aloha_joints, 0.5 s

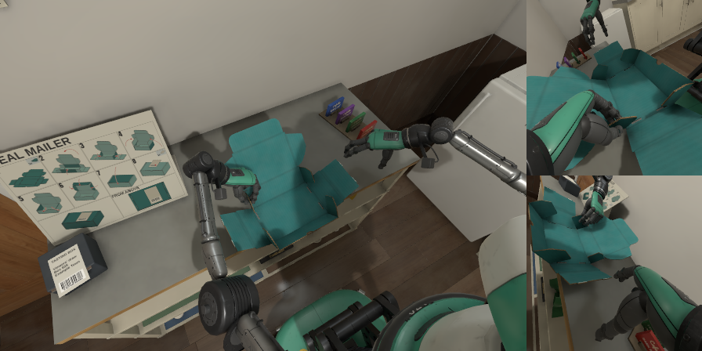R joints 21 64 -12 113 83 -56 -22, 500 -253 909, 14 13 -98, 70 69 19, 96, tips 15 -12 123, 23 106 124, 6 107 125, -10 40 66, -21 39 60. L joints 66 18 -35 51 79 -99 -66, 566 130 858, -24 -1 -97, 0 100 -1, 4, tips 15 -36 124, 24 -54 126, 6 -56 126, -10 -40 66, -22 -39 60. Torso joints 233. Base. Camera 222 260 1578, 47 -25 -85, -46 -89 0
[1.146, 0.311, -0.608, 0.883, 1.375, -1.722, -1.154, 0.05, 0.015, -0.036, 0.124, 0.024, -0.054, 0.126, 0.006, -0.056, 0.126, -0.010, -0.040, 0.066, -0.022, -0.039, 0.060, 0.365, 1.113, -0.210, 1.971, 1.454, -0.977, -0.383, 1.00, 0.015, -0.012, 0.123, 0.023, 0.106, 0.124, 0.006, 0.107, 0.125, -0.010, 0.040, 0.066, -0.021, 0.039, 0.060, 0.233, 0.000, 0.000, 0.000]

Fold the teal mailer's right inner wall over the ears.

[1.144, 0.312, -0.608, 0.885, 1.374, -1.720, -1.155, 0.00, 0.018, -0.063, 0.112, 0.020, -0.038, 0.120, 0.005, -0.042, 0.119, -0.010, -0.040, 0.063, -0.021, -0.039, 0.058, 0.153, 1.093, -0.161, 1.992, 1.324, -0.736, -0.320, 1.00, 0.015, -0.012, 0.123, 0.023, 0.106, 0.124, 0.006, 0.108, 0.125, -0.010, 0.040, 0.066, -0.021, 0.039, 0.059, 0.233, 0.000, 0.000, 0.000]
